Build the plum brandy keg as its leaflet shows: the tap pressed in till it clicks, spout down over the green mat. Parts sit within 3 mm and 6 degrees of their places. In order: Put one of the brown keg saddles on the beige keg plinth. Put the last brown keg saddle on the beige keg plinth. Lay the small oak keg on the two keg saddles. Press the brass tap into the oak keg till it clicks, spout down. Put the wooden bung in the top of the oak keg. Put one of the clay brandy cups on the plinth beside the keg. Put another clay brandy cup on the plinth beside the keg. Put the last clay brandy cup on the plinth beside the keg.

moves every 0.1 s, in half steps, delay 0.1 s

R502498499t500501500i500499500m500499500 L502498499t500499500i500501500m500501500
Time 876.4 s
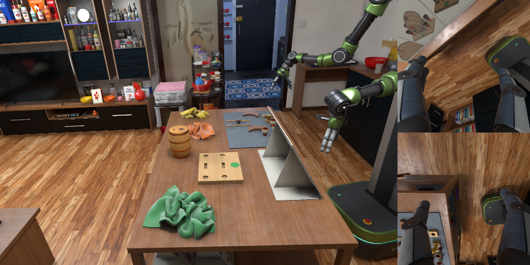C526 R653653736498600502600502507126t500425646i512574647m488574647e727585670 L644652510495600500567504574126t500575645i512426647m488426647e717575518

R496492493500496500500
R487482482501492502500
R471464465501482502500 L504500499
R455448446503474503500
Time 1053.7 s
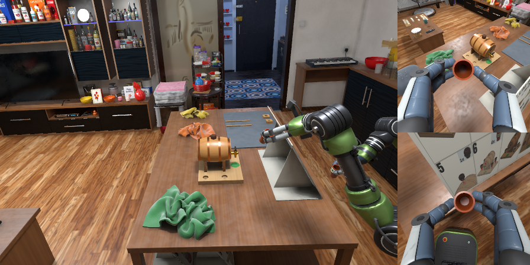C526 R629653460450579535551494586029t500477645i512523646m488523646e731657429 L554601443433550554567509574029t500523645i512477646m488477646e623641372

B498506498
hold
hold
hold
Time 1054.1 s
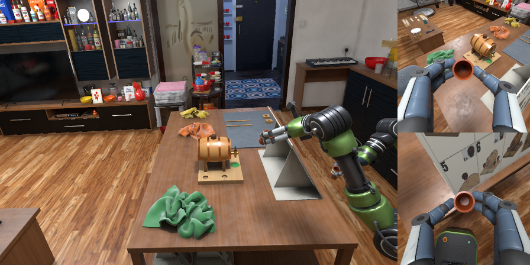C526 R628653458450579535551494586029t500477645i512523646m488523646e730657426 L553601442433550555567509574029t500523645i512477646m488477646e622641370

hold
hold
hold
B500504497
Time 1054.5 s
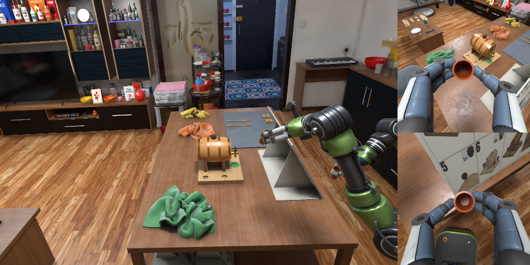C526 R628653458450579535551494586029t500477645i512523646m488523646e730657426 L554601442433550555567509574029t500523645i512477646m488477646e622641370

B500512491
B500522484
B500532477
B500542470
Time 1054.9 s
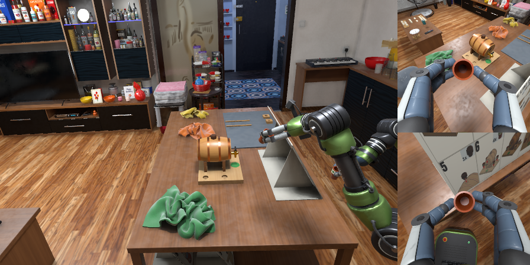C526 R628653458451579536553495584029t500477645i512523646m488523646e729657422 L553601443434550556569510572029t500523645i512477646m488477646e619641369

B500551464
B501558459
B501563454
B501566451
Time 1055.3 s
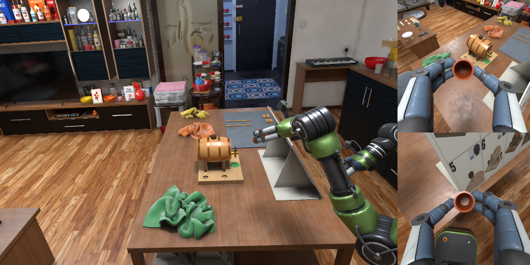C526 R623653451455579541561494579029t500477645i512523646m488523646e720657406 L547601444440550562576510565029t500523645i512477646m488477646e606641364

B501569449
B502571449
B502570449
B502568451
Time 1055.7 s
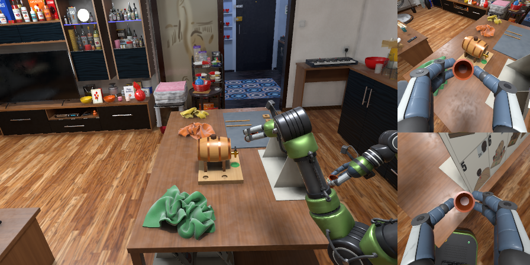C526 R617653443461579547572494569029t500477645i512523646m488523646e706657385 L540601447450550571584509553029t500523645i512477646m488477646e587641360

B501564453
B501559457
B501552462
B501544468
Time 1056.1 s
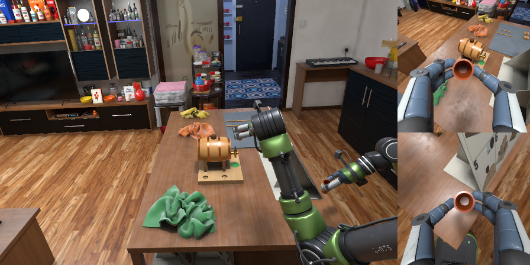C526 R609653437468579552581494559029t500477645i512523646m488523646e690657367 L533602451460550577591509541029t500523645i512477646m488477646e568641358

B500535474
B500526481
B500516488
B500507495
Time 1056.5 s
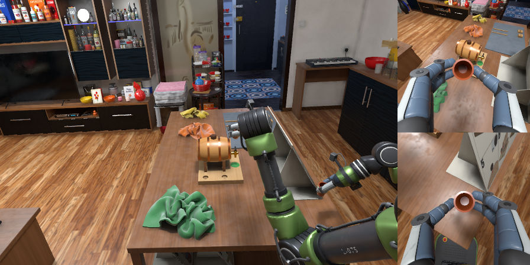C526 R604653434472579554585494552029t500477645i512523646m488523646e680657358 L530602454466550580594509534029t500523645i512477646m488477646e557641359

B501507495
B504515491
B507527484
B511537478
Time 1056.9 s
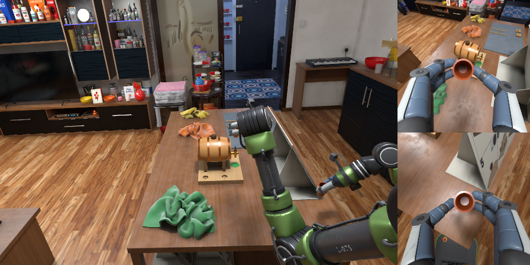C526 R604653434473579555586495550029t500477645i512523646m488523646e676657356 L531601456468550580594510532029t500523645i512477646m488477646e554641360

B513546472
B516553467
B517559463
B519563461
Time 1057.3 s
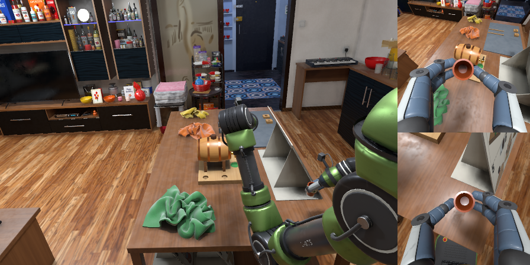C526 R593653436478579557590494544029t500477645i512523646m488523646e661657353 L522602463474550582596509525029t500523645i512477646m488477646e539641365

Lt500492499m500508498 B520566459
B521568458
B521568458
B520565459
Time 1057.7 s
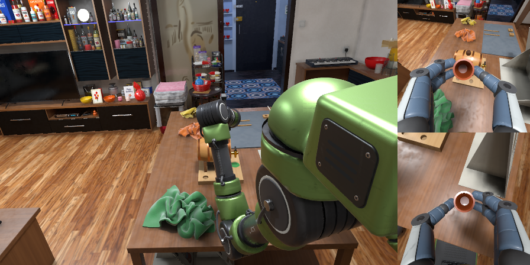C526 R580653439484579559594494533029t500477645i512523646m488523646e637657349 L512601474484550585599509513030t500524645i512477646m488478646e518641375

B519561462
B517556465
B515550469
B512542474
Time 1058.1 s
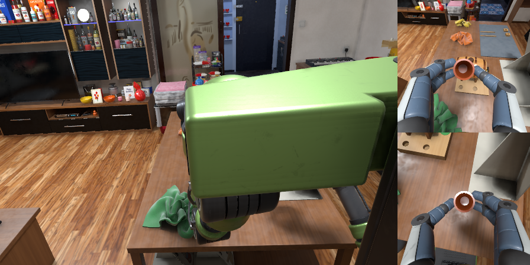C526 R567653444491579560597494522029t500477645i512523646m488523646e615657348 L504602487493550586600509502030t500525646i512478646m488478646e499641388

B509533480
Lt500490497i500508498 B506523486
B504513492
hold
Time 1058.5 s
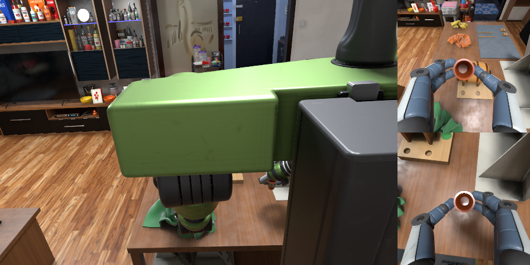C526 R560653447495579561599494516029t500477645i512523646m488523646e602657348 L500602494499550587600509496030t500525646i512478646m488478646e489641395

hold
hold
hold
hold
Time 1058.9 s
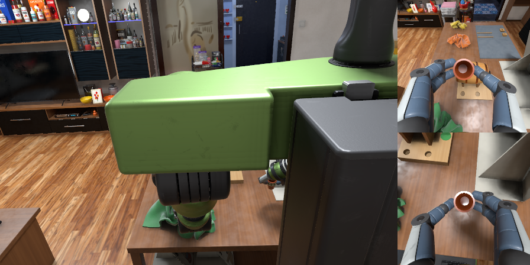C526 R561653448495579561599494515029t500477645i512523646m488523646e601657348 L501601494499550587599510496029t500524646i512477646m488478646e488641396

hold
hold
hold
hold
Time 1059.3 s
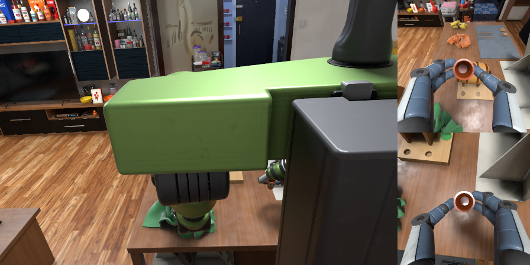C526 R560653448495579561599494515029t500477645i512523646m488523646e601657348 L500602495499550587599509496029t500524646i512477646m488478646e488641396

L500514497497500500500
L498532494492500499500
L496562493485498497500
L497584490479498497500
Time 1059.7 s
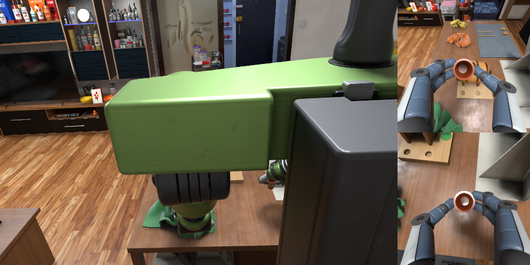C526 R560653448495579561599494515029t500477645i512523646m488523646e601657348 L500604494499552586599509495029t500524646i512477646m488478646e488642395

L495604488475498498500
L494614487472498497500
L494620487471498496500
L494622487471498496500
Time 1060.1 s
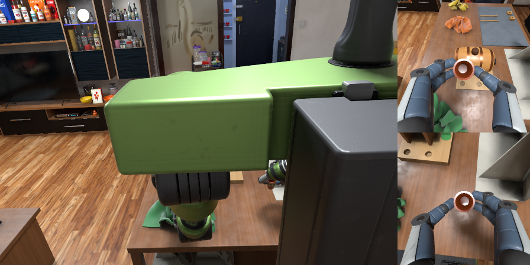C526 R560653448495579561599494515029t500477645i512523646m488523646e601657348 L499620493499563578600507495029t500524646i512477646m488478646e488645389

L494624487469498494500
L495622488471498496500
L495622491471498496500
L496620495471498496500
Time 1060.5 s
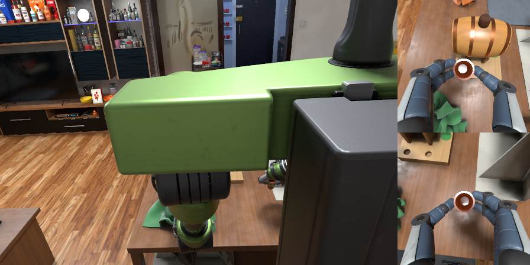C526 R560653448495579561599494515029t500477645i512523646m488523646e601657348 L498642491500576565600503496029t500524646i512477646m488478646e488648384

L497612503473498496500
L498600510479498497500
L500578516486500499500
L500556516
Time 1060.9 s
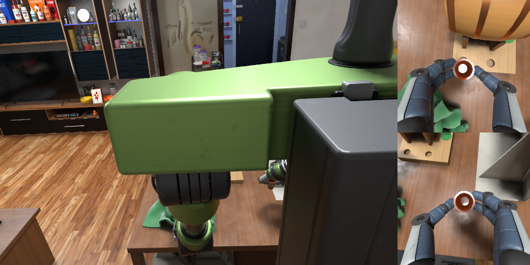C526 R560653448495579561599494515029t500477645i512523646m488523646e601657348 L497662491502585553600500497029t500524646i512477646m488478646e488648383

L501530510
L501512504
hold
hold
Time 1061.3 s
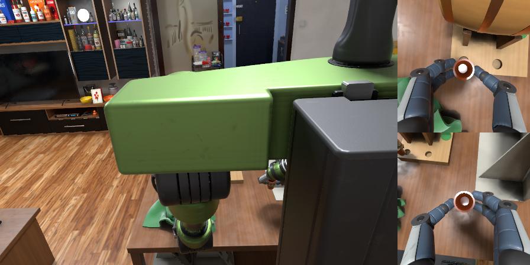C526 R560653448495579561599494515029t500477645i512523646m488523646e601657348 L497670493502587550600500496029t500524646i512477646m488478646e488648384

hold
L500498497
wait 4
L501498502
L501498507499500498500
L502500512497500500500
L502500512
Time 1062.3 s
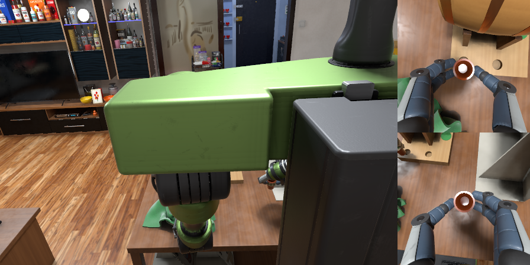C526 R560653448495579561599494515029t500477645i512523646m488523646e601657348 L497670494502587550600500496029t500524646i512477646m488478646e488648385

L502500512497500500500
L502500512496500498500
L502500512
L502500512
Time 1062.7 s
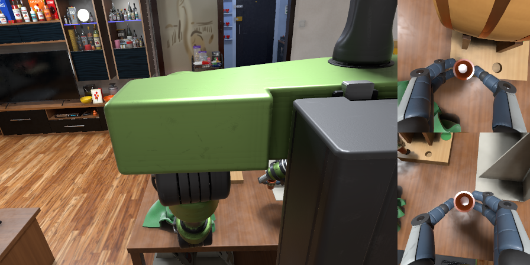C526 R560653448495579561599494515029t500477645i512523646m488523646e601657348 L498670496502588548600499496029t500524646i512477646m488478646e488646387

L502504509499500498500
L501508504
L500510500
L499512498
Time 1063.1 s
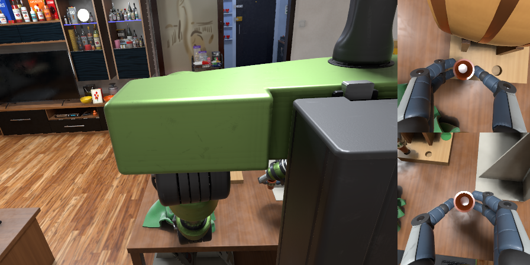C526 R560653448495579561599494515029t500477645i512523646m488523646e601657348 L498671498503588547600498496029t500524646i512477646m488478646e488645389

L500512497t500489496i500507498m500506498
L502512499
L502512499
L502512499
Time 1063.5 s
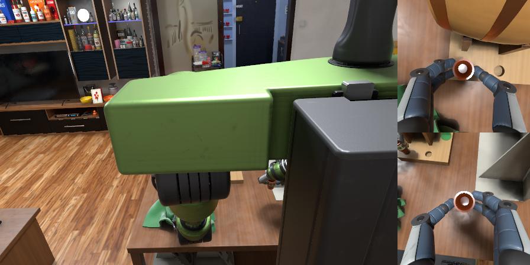C526 R560653448495579561599494515029t500477645i512523646m488523646e601657348 L498673498503588547600498496029t500523645i512477646m488477646e488645389

hold
hold
Rt500510497m500493498 L500500497
hold
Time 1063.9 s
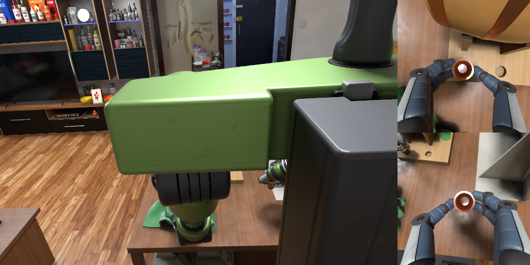C526 R560653448495579561599494515029t500477645i512523646m488523646e601657348 L498675498503588547600498496029t500523645i512476646m488477646e488646389

hold
Lt500495499i500505499m500504499
Lt500499500i500501500m500501500
Lt500501500i500499500m500499500
Lt500502500i500497500m500497500
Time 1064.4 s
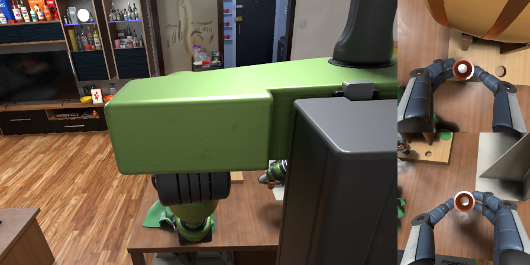C526 R560653448495579561599494515029t500477645i512523646m488523646e601657348 L498675498503588547600498496031t500524645i512476646m488476646e488646389

Lt500503500i500496500m500496500
Lt500507500i500493500m500493500
Lt500508500i500493500m500492500
Lt500507500i500494500
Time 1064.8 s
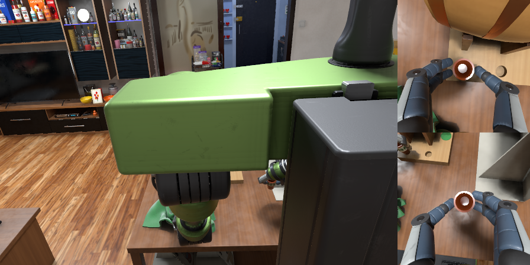C526 R560653448495579561599494515029t500477645i512523646m488523646e601657348 L498675498503588547600498496042t500530645i512470646m488471646e488646389

hold
hold
R495500504 L500490497
R483502517498500501500 L501474494
R465504537 L498452491
